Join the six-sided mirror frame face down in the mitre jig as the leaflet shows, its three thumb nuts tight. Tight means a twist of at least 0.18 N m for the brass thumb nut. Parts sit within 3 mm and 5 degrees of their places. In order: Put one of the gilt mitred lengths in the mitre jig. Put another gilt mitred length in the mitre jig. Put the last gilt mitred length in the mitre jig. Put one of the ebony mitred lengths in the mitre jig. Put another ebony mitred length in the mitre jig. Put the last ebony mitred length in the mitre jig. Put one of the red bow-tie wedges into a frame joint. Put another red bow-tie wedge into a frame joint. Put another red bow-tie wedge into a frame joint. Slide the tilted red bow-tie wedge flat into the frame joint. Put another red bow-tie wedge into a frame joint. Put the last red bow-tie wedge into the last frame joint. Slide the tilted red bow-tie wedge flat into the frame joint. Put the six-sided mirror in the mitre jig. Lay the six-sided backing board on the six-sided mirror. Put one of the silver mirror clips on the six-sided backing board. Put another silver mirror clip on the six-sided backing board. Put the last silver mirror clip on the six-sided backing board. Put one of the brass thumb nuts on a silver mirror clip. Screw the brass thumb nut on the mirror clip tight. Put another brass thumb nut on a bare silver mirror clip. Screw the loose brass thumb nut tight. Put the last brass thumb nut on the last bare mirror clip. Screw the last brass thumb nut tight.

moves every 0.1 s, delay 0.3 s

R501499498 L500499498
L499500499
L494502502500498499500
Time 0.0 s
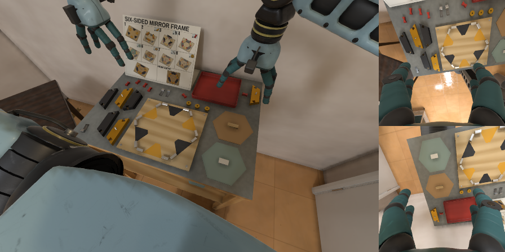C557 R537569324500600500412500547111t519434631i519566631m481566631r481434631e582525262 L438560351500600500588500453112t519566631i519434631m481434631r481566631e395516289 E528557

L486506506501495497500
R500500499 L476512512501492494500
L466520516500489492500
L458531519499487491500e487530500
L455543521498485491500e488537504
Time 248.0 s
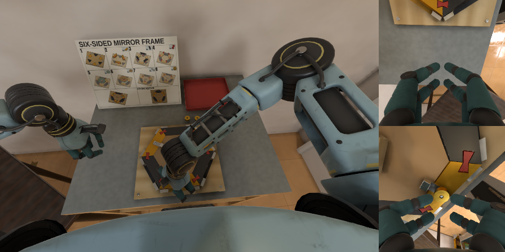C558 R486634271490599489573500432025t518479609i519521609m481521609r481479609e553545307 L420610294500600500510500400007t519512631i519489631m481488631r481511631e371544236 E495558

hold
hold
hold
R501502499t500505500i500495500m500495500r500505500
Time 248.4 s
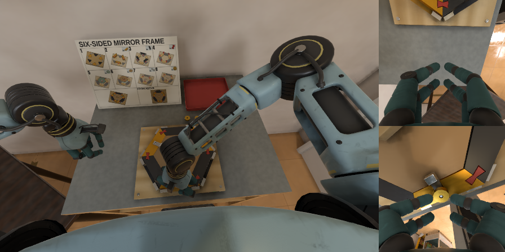C558 R488634269494599485593500463025t518479609i519521609m481521609r481479609e552544307 L420610294500600500510500400007t519512631i519489631m481488631r481511631e371544236 E495558

R500504499
R500504499t500505500m500495500r500505500
R501503499500502499500t500501499i500499499m500499499r500501499
R499502500500513499500t500502498i500496498m500497498r500503498e498499500
R497502501500528500500m500498498
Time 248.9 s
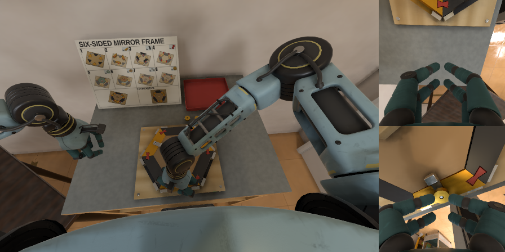C558 R488635269494599485593500463019t518483609i519517609m481518609r481483609e552545307 L420610294500600500510500400007t519512631i519489631m481488631r481511631e371544236 E495558

R495502504500545500500
R494502506500558500500i500497499
R495501508500565500500
R496501509500568501500
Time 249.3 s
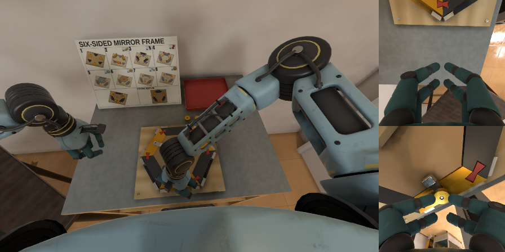C558 R487636270492599487584500446018t518483608i519517608m481515607r481485608e552545307 L420610294500600500510500400007t519512631i519489631m481488631r481511631e372544236 E495558

R499501510500569501500
R500501511500570501500
R503501511500570501500
R505502510500570501500e502520498
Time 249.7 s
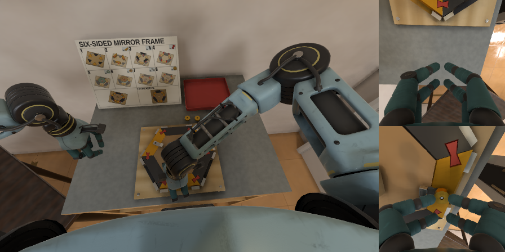C558 R485636273486599496525500403018t518483608i519517608m481515607r481486607e554547307 L420610294500600500510500400007t519512631i519489631m481488631r481511631e372544236 E495558

R507502509501570501500e501520498
R509501507501568500500e500519498
R509501505501561500500e499519497
R508501503501550500500t500501500e500515498
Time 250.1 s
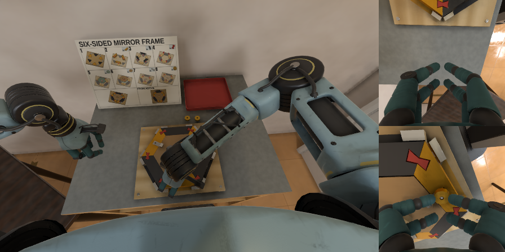C558 R485635277487599508447500415018t518483608i519517608m481515607r481486607e556554307 L420610294500600500510500400007t519512631i519489631m481488631r481511631e371544236 E495558

R506501501501532501500i500499500
R503500500t500499500i500501500m500501500r500499500
R502499500500506500500t500497500i500503500m500503500r500497500
R501498499500500500500i500503500
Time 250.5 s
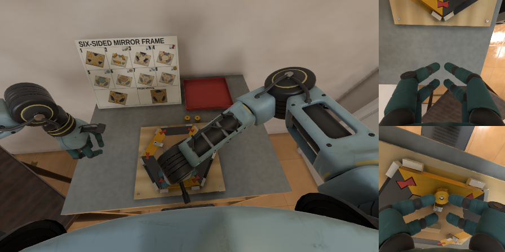C558 R488635279495599514406500467018t518483608i519517608m481515607r481486607e556559306 L420609294500600500510500400007t519512631i519489631m481488631r481511631e371544236 E495558

R499497499500488500500
R497496497500473500500i500501500m500502500r500497500
R494497495500457500500m500503501r500496501
R493498493500445501500t500500501i500500501
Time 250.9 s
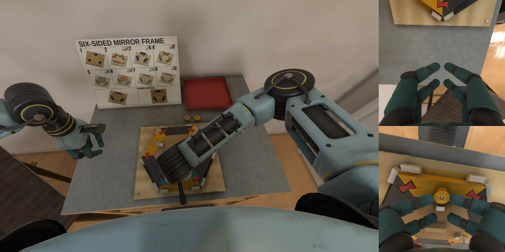C558 R488635280496599515403500474023t518480608i519520608m481517607r481484607e556560306 L420609294500600500510500400007t519512631i519489631m481488631r481511631e371544236 E495558

R493499492500437501500t500499501m500502502
R495499491500435501500m500502501r500498501e500480502
R497499489500434500500m500501501r500499501e498479502
R499499488500434500500e495479501
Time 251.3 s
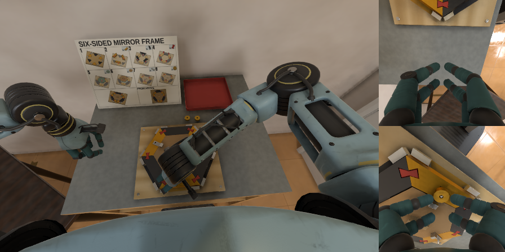C558 R486634278489599511429500430024t518480609i519520608m481520608r481480608e556557306 L420609294500600500510500400007t519512631i519489631m481488631r481511631e371544236 E495558

R501499488500434500500i500501500
R502500489500434501500
R505500490500434501500
R506500490500435501500
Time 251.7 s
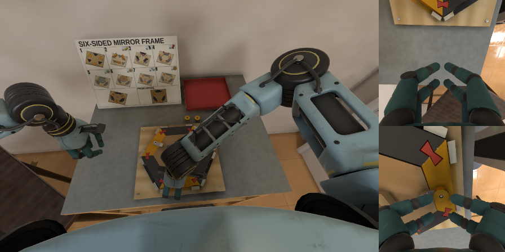C558 R485634274485599500499500400025t518479609i519520609m481521609r481479609e555550307 L420609294500600500510500400007t519512631i519489631m481488631r481511631e371544236 E495558

R507499492500442500500
R507499494500453500500
R505499496500470500500
R503500498500485500500
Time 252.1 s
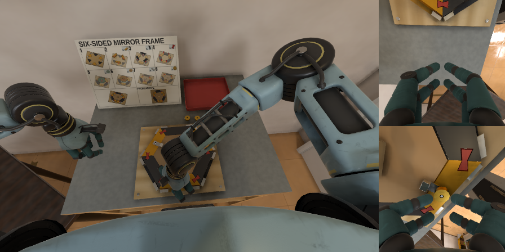C558 R486634271488599489569500427026t518479609i519521609m481521609r481479609e553545307 L420609294500600500510500400007t519512631i519489631m481488631r481511631e371544236 E495558

hold
hold
hold
hold
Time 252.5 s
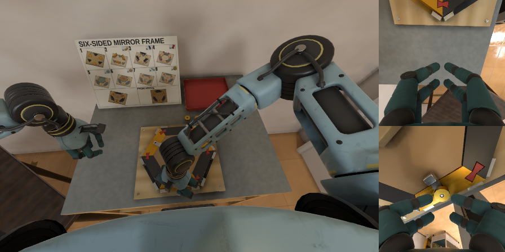C558 R487634270493599486589500455026t518479609i519521609m481521609r481479609e552544307 L420609294500600500510500400007t519512631i519489631m481488631r481511631e371544236 E495558

R501502499t500505500i500495500m500495500r500505500
R501504499
R501504499t500505500i500495500m500495500r500505500
R501503499500502500500t500501499i500499499m500499499r500501499
R499502500500514500500t500502499i500496498m500497498r500503498
R497502502500529500500
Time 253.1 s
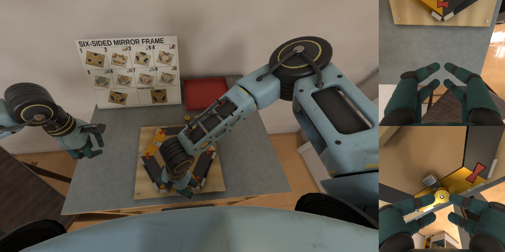C558 R487635270493599486589500455019t518483609i519518609m481517609r481483609e552545307 L420609294500600500510500400007t519512631i519489631m481488631r481511631e371544236 E495558

R496502505500546500500t500503499m500497498r500503498
R495502507500559500500m500498499r500502499e505507501
R496501509500568501500
R497501510500571501500
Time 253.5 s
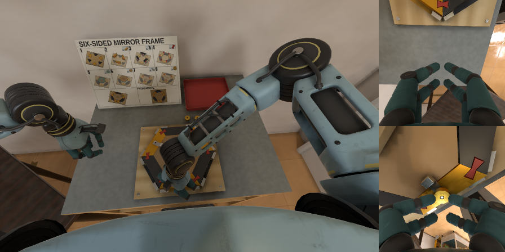C558 R486635270491599488579500438018t518483608i519517608m481514607r481485607e552545307 L420609294500600500510500400007t519512631i519489631m481488631r481511631e371544236 E495558

R500501511500572501500
R502502511500572501500
R505502510500572501500
R507501509500572501500
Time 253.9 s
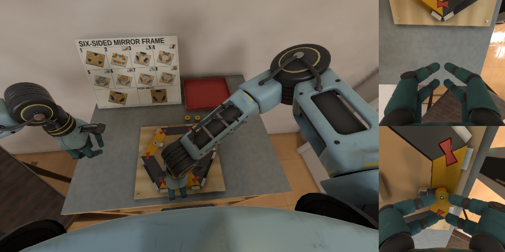C558 R485635274485599498513500401018t518483608i519517608m481513607r481487607e554548307 L420609294500600500510500400007t519512631i519489631m481488631r481511631e372544236 E495558

R509502508500572500500e501522497
R510502506501570500500e500521497
R510502504501562500500e499518497
R509501502501551500500t500502499i500497499
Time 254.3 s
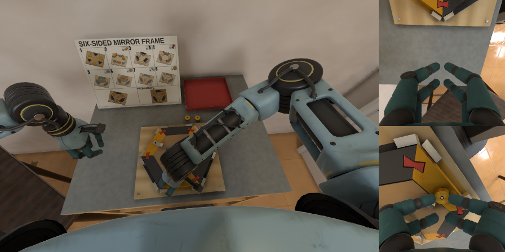C558 R486635278488599510435500424018t518483608i519517608m481513607r481487607e556555307 L420609294500600500510500400007t519512631i519489631m481488631r481511631e371544236 E495558

R506501500501533500500t500501500i500499500
R504500500501518500500t500499500i500501500m500501500r500499500
R502499499t500497500i500503500m500503500r500497500
R501498499501500501500t500496500i500504500m500504500r500496500
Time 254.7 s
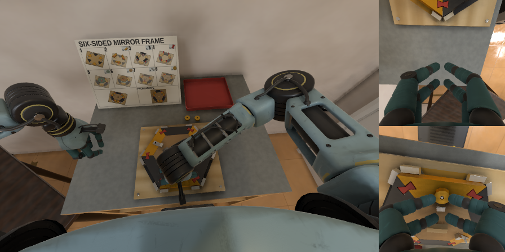C558 R489635280498599515402500483018t518483608i519517608m481513607r481487607e556561306 L420609294500600500510500400007t519512631i519489631m481488631r481511631e371544236 E495558

R499497498502487501500t500497500i500503500
R496496498504472501500t500499500i500501500m500504500r500496500
R494496497505455502500m500504501r500496501
R492497495505444503500t500496501i500503501m500507502r500493502
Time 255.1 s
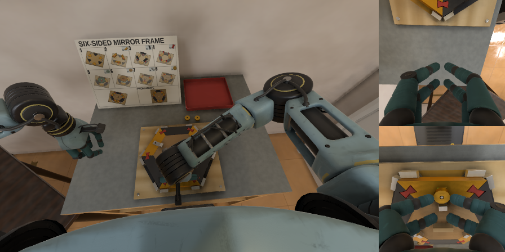C558 R489635280499599516400500491024t518480608i519520608m481516607r481484607e556562305 L420609294500600500510500400007t519512631i519489631m481488631r481511631e371544236 E495558

R493498494505445504500m500506502
R495498494505453504500m500505502r500495502e505481502
R498498496503470503500
R499499497
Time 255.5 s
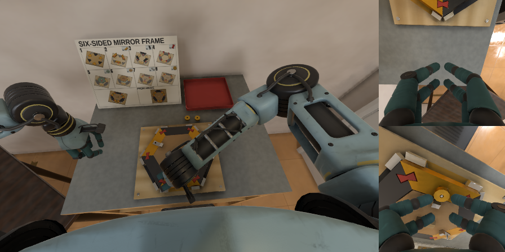C558 R487634279487598517418500442028t518478609i519522609m481521608r481479608e556558306 L420609294500600500510500400007t519512631i519489631m481488631r481511631e371544236 E495558

R500500498500495501500i500501500
hold
hold
hold
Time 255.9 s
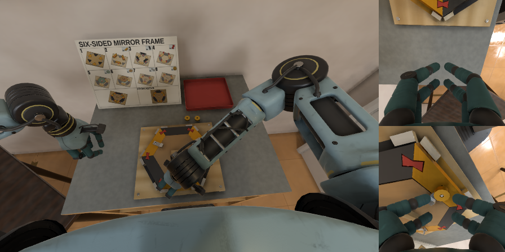C558 R485634278479597515443500418032t518475609i519524609m481524609r481476609e557553307 L420610294500600500510500400007t519512631i519489631m481488631r481511631e371544236 E495558

R501503500
R501507500t500506500i500494500m500494500r500506500
R501508499t500512500i500488500m500488500r500512500
R502506499i500488500
Rt500503498i500495498m500495498r500505498
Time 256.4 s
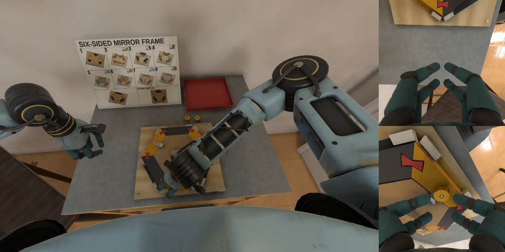C558 R485635278478597514443500418033t518476609i519525609m481524609r481476609e558553307 L420610294500600500510500400007t519512631i519489631m481488631r481511631e371544236 E495558

Rt500505494i500491492m500493493r500507493
Rt500509491i500485487m500489489r500511489
R501501499500501500500
R502500500500508500500t500509494i500486490m500494496r500506496
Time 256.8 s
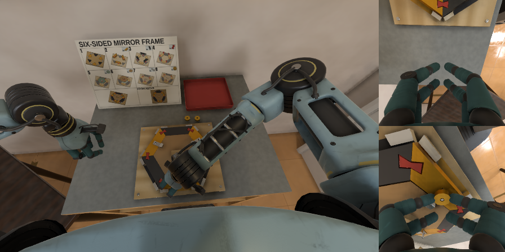C558 R485636278478597514443500418019t518483610i519518610m481514609r481486609e558555307 L420610294500600500510500400007t519512631i519489631m481488631r481511631e371544236 E495558

R503499501501516500500m500498500r500502500
R504499502501521500500m500499501
R504499502501523500500
R504500502500524500500
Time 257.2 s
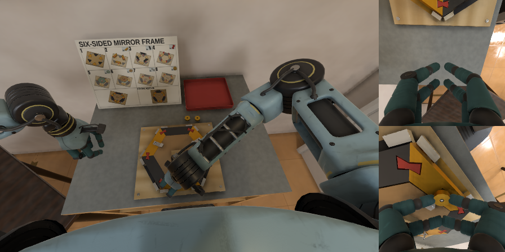C558 R485637278480597515439500421017t518483607i519517608m481506601r481494601e558555306 L420610294500600500510500400007t519512631i519489631m481488631r481511631e372544236 E495558

R505500502500525500500
R505499501500525500500
R505499501500525500500
R505499501500524500500
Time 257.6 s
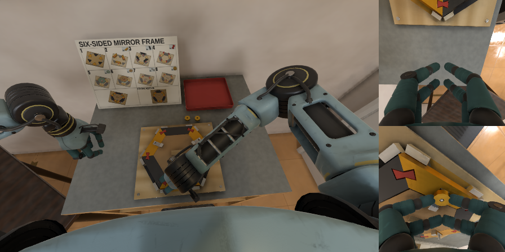C558 R486637279485597520420500440017t518483607i519517608m481507602r481494602e557559306 L420610294500600500510500400007t519512631i519489631m481488631r481511631e372544236 E495558

R505499500501524500500
R505500500501524500500e494508498
R505499500501524500500
R505499499500525500500
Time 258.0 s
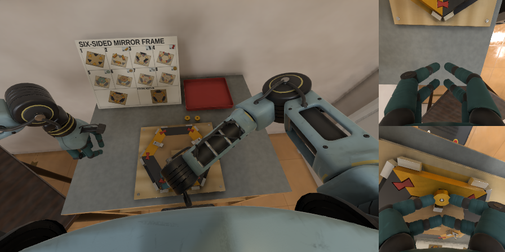C558 R488636280491597524406500466017t518483608i519517608m481507602r481494602e556562305 L420610294500600500510500400007t519512631i519489631m481488631r481511631e372544236 E495558

R505499499500525500500
R505500499500525500500
R505500498500524500500
R505499498500524500500
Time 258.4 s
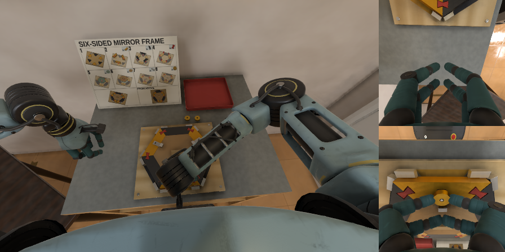C558 R489636280498597526400500494018t518483608i519517608m481507602r481494602e554565304 L420610294500600500510500400007t519512631i519489631m481488631r481511631e371544236 E495558

R505499498500523500500
R504499498500517500500
hold
hold
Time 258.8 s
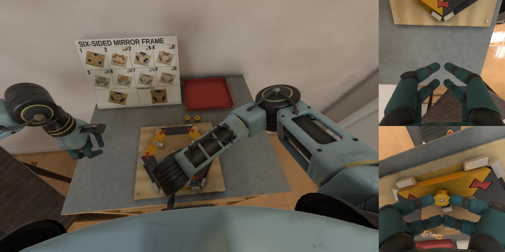C558 R491636280506597525402500522018t518483608i519517608m481507602r481494602e554569303 L420610294500600500510500400007t519512631i519489631m481488631r481511631e371544236 E495558

hold
hold
R502499498501507500500
R503499498501512500500
R503500498500512500500
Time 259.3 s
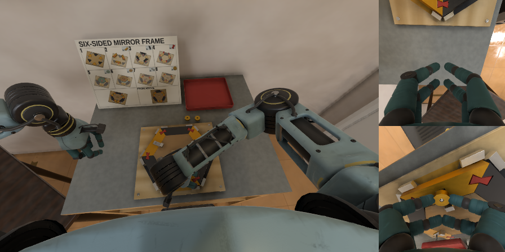C558 R492636280509597524405500532018t518483608i519517608m481507602r481494602e553571302 L420610294500600500510500400007t519512631i519489631m481488631r481511631e372544236 E495558

hold
hold
hold
Rt500507496i500489493r500501499
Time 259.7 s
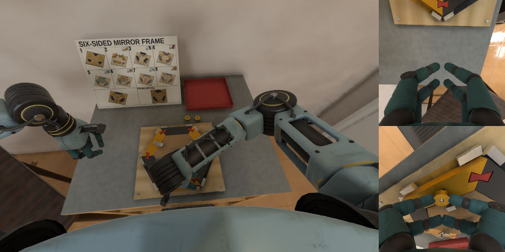C558 R492636280511597523409500542018t518483608i519517608m481507602r481494602e553572302 L420610294500600500510500400007t519512631i519489631m481488631r481511631e372544236 E495558

Rt500502499i500496498m500499500
Rt500499500i500501500m500501500r500499500
Rt500497500i500503500m500503500r500497500
Rt500495499i500505500m500505500r500495500
Rt500493501i500507502m500513504r500487504
Rt500495501i500507502m500513505r500487505
